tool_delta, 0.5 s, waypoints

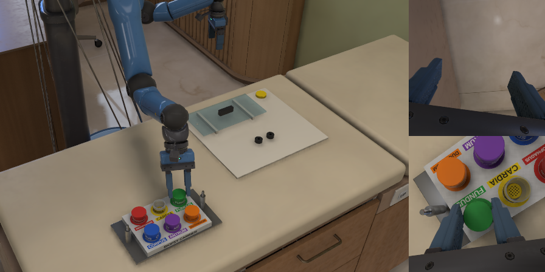R -32 1078 1052, 8 89 -45, -98 0 -17, 41. L 91 1109 2012, 0 100 0, -30 0 95, 94. Base. Camera 1925, 2 63 77, 100 -4 0

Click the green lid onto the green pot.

R493500515500505500490 L500500500 B500500500
